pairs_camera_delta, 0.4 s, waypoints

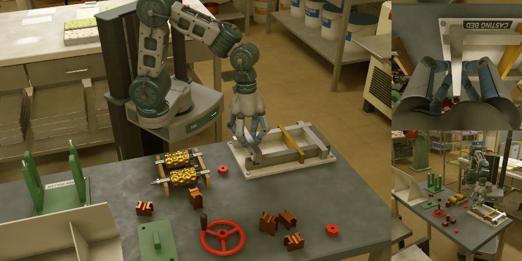R 165 28 1258, 10 91 41, 85 14 -51, 27, tips 0 -23 156, 22 0 157, 0 23 157, -23 0 157. Base. Camera 817, -5 -83 -56

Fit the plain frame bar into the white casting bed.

position x=+0 y=+13 z=+9 grip=-15 thumb thumb_x=+0 thumb_y=+24 thumb_z=-13 index index_x=-37 index_y=-2 index_z=-23 middle middle_x=+0 middle_y=-36 middle_z=-25 ring ring_x=+38 ring_y=-2 ring_z=-25
